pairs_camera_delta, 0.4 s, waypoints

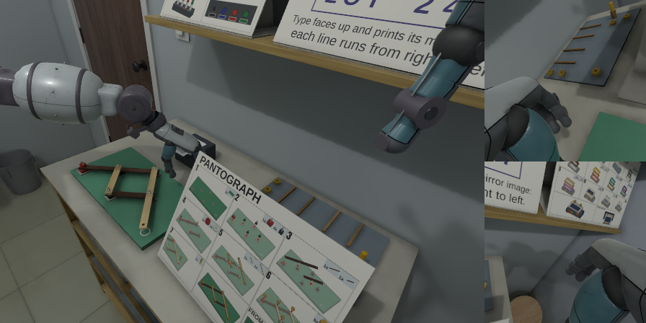R 186 -21 198, -5 82 57, 100 0 9, 119, tips 21 -14 152, 30 130 154, 6 130 155. L -183 34 832, -7 83 56, -98 5 -19, 55, tips 22 -21 153, 33 -96 155, 9 -97 155. Base. Camera 609, 6 -81 -58

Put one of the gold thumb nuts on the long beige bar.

R: position x=+0 y=+0 z=+0 rotation rx=+0.1 ry=+0.0 rz=+0.1 thumb thumb_x=+0 thumb_y=+0 thumb_z=+0 middle middle_x=+0 middle_y=+0 middle_z=+0 | L: position x=+140 y=+6 z=+19 rotation rx=+1.1 ry=+0.5 rz=-0.4 grip=-17 thumb thumb_x=+0 thumb_y=-8 thumb_z=-1 index index_x=+0 index_y=+10 index_z=-1 middle middle_x=+0 middle_y=+11 middle_z=+0 | base forward=+0 left=+0 turn_left=+0.0
